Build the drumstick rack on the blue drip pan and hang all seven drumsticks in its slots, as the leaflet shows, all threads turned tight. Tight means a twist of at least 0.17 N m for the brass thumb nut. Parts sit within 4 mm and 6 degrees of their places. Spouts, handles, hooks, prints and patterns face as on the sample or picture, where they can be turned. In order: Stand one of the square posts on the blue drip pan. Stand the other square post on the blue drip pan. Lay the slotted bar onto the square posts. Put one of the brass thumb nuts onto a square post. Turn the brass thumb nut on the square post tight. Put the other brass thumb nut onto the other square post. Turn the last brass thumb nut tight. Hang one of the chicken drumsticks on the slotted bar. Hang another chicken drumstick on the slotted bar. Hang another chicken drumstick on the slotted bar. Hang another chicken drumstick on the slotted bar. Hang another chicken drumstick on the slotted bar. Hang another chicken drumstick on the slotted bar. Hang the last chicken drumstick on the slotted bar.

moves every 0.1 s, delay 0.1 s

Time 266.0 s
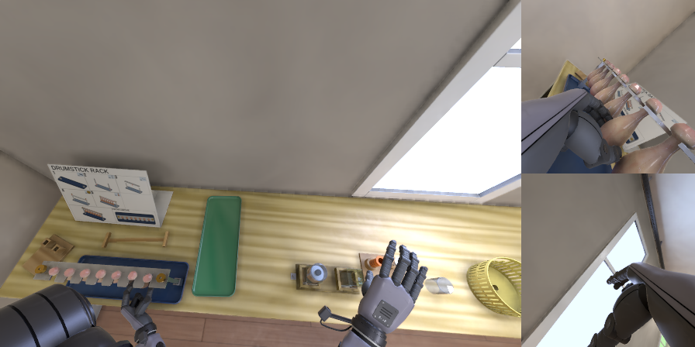C559 R572632271554545571525411538096t515488623i526605624m505606625r484606622l460602603e515652152 L390711265506511599600500494038t515480625i523426625m505428625r488457556l472460551e398635196

hold
Lt501491498i500505499m500504499
Lt500497500i500502500m500501500
Lt500501500i500499500m500499500
hold
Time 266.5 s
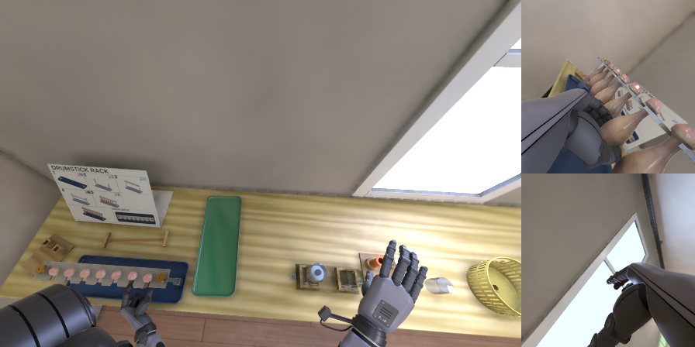C559 R572632271554545571525411538096t515488623i526605624m505606625r484606622l460602603e515652152 L390711265506511599600500494039t514480625i523426625m505427625r488457556l472460551e398635196

Lt500501500i500499500m500499500
Li500499500m500499500
Lt500503500i500497500m500497500
Lt501507500i501494500m500493500r500501503l500501502
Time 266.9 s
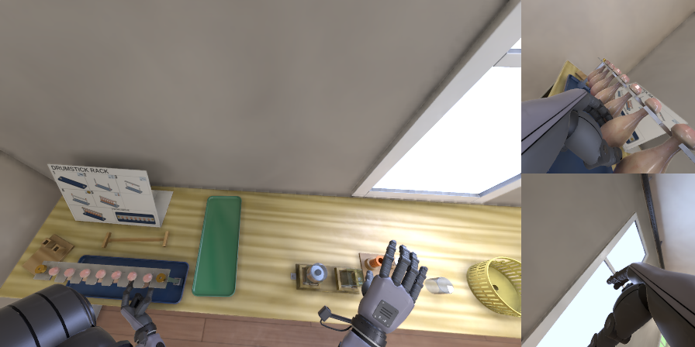C559 R572632271554545571525411538096t515488623i526605624m505606625r484606622l460602603e515652152 L390711265506511599600500494042t514482625i523424626m505426625r488457556l472460551e398635196

Lt501506499i500496500m500494500r500502506l500502505
Lt501502500m500497500r500503507l501502506
L500500498r500501506l500501505
L499499488t500499500r500500504l500500504
